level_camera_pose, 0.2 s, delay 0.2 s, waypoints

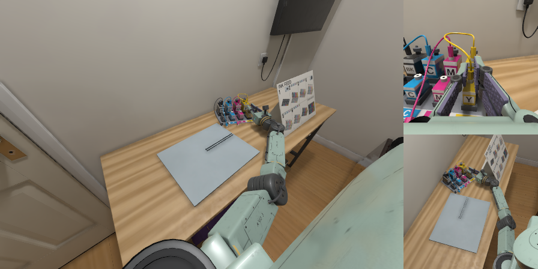R 317 444 770, -26 0 96, 96 -2 26, 11. Base. Head -32 41. Camera 527, 0 66 75, 100 0 0
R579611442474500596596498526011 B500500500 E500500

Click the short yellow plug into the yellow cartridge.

R579612442474500596596498526022
